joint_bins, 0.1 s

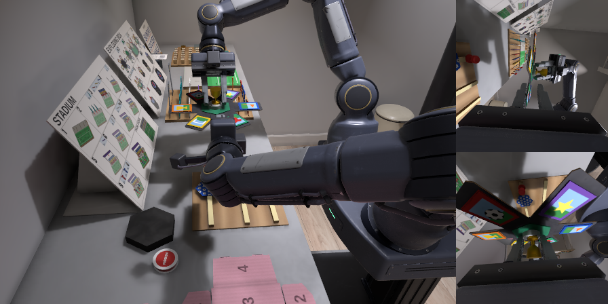R joints 19 22 24 90 17 70 86, 471 -121 224, -2 71 -71, -100 -3 1, 34. L joints 29 41 40 104 53 53 -34, 462 -7 215, 0 -100 -10, 1 -10 100, 22. Torso joints 442. Base. Camera 491 612 567, -6 -82 -57, -100 7 1

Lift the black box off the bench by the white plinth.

127 127 128 128 128 127 130 65 131 132 129 127 130 131 124 51 128 128 128 128
